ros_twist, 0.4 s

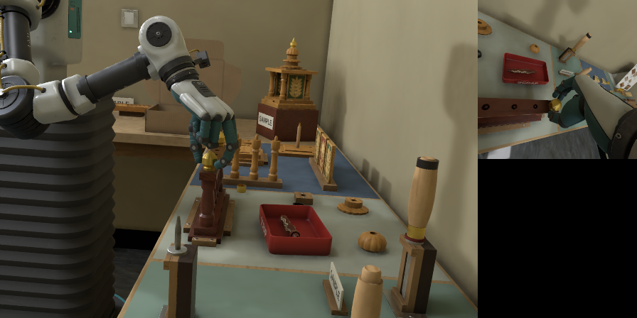R 499 -461 931, -1 -1 -100, 88 -47 0, 31, tips 16 24 124, 24 69 125, 6 70 125, -10 40 63, -22 40 56. Base. Camera 568 -1233 1117, -2 97 -23, 100 4 7

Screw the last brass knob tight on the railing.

twist: {linear: {x: -0.001, y: 0.002, z: 0.002}, angular: {x: -0.01, y: 0.00, z: 1.74}}
gripper: {position: 0.031}
thumb: {thumb_x: 0.000, thumb_y: 0.000, thumb_z: 0.000}
index: {index_x: 0.000, index_y: 0.000, index_z: 0.000}
middle: {middle_x: 0.000, middle_y: 0.000, middle_z: 0.000}
ring: {ring_x: 0.000, ring_y: 0.000, ring_z: 0.003}
little: {little_x: -0.002, little_y: 0.000, little_z: 0.007}
cmd_vel: {linear: {x: 0.000, y: 0.000}, angular: {z: 0.000}}
